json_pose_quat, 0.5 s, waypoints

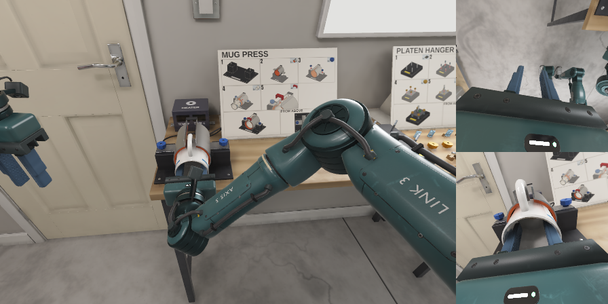R 559 46 60, 100 1 2, 1 -100 1, 44. L 429 319 147, 1 0 -100, -16 -99 0, 34. Base. Head -5 36. Camera 117 -8 411, 81 -7 -59, -9 -100 0
{"right": {"position": [0.559, 0.046, 0.060], "rotation": [0.001, 0.702, 0.008, 0.713], "gripper": 0.044}, "left": {"position": [0.429, 0.319, 0.147], "rotation": [0.002, 0.997, -0.082, 0.003], "gripper": 0.034}, "base": [0.000, 0.000, 0.000], "head": [-0.089, 0.629]}

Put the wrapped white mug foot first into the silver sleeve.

{"right": {"position": [0.620, 0.046, 0.061], "rotation": [0.001, 0.701, 0.009, 0.713], "gripper": 0.060}}
